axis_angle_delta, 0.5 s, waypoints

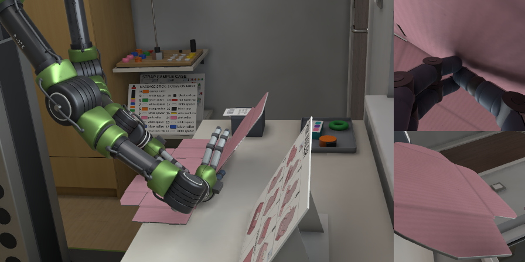R 605 -132 856, 24 94 26, 11 -29 95, 126, tips 0 -74 145, 12 74 147, -12 74 147. L 461 -22 741, 78 -22 -58, -8 89 -45, 0, tips 0 3 144, 12 -6 145, -12 -5 146. Base. Camera 831 -1297 1390, -22 90 -36, 97 21 -8

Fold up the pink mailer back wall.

right position: -3.4 0.2 0.7; rotation: 0.11 0.66 0.74 12.3; gripper: 12.6; thumb: 0.0 0.4 0.2; index: 0.0 0.0 0.0; middle: 0.0 0.0 -0.1
left position: -0.1 0.1 -0.9; rotation: 0.67 0.72 -0.19 1.0; thumb: 0.0 0.1 0.0; index: 0.0 0.2 0.0; middle: 0.0 0.1 0.0
base: 0.0 0.0 0.0
